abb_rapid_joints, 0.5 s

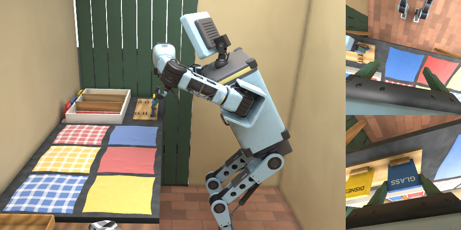R joints 96 67 -69 134 53 -81 66, 488 -282 886, 54 0 -84, 0 100 0, 79. L joints 142 8 -84 91 -68 98 -94, 431 -30 1066, 0 0 -100, 0 100 0, 110. Torso joints 361. Base. Camera 409 1655 1569, -2 -93 -36, -100 1 3
T_ROB_R: MoveAbsJ [95.6,66.9,-68.5,133.9,52.7,-81.3,65.5], vmax, fine, tool0;
T_ROB_R: g_MoveTo 79.2;
T_ROB_L: MoveAbsJ [142.5,8.1,-84.3,91.0,-67.7,97.9,-94.3], vmax, fine, tool0;
T_ROB_L: g_MoveTo 110.0;
Set_torso [360.9];
Set_base [0.0,0.0,0.0];

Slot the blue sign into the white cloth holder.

T_ROB_R: MoveAbsJ [100.5,66.5,-64.3,133.9,60.1,-86.3,63.6], vmax, fine, tool0;
T_ROB_R: g_MoveTo 69.2;
